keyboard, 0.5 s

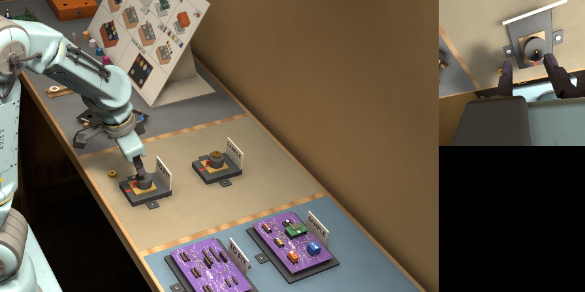R -99 984 1239, 28 95 12, 42 -1 -91, 45. Camera 1057, 5 60 80, 100 -9 0

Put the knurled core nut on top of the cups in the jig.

> a46 f8 w19 k10 q31 j11 x15
